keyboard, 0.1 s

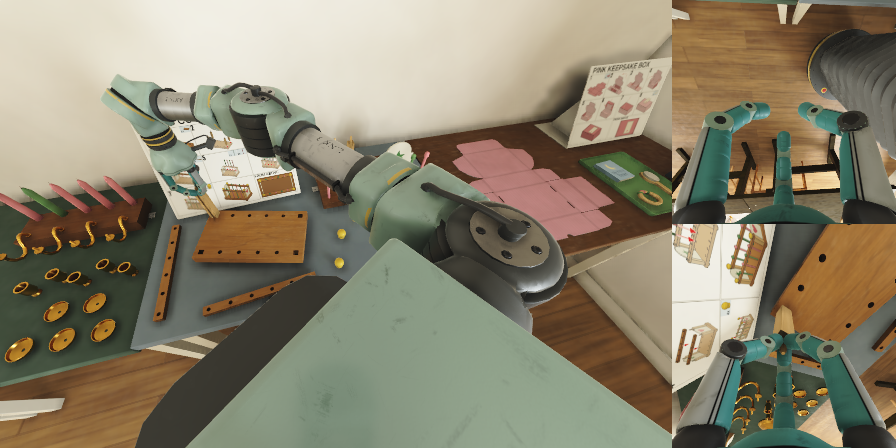R -384 453 438, 1 100 -1, 8 -1 -100, 1, tips 0 -10 145, 7 4 145, -7 4 145. L -482 282 -117, 0 100 0, 70 0 72, 38, tips 0 27 147, 23 -14 147, -23 -13 147. Base. Head -46 54. Camera 607, 0 81 58, 100 0 0

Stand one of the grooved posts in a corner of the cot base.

R> d2 r1 s1 z17
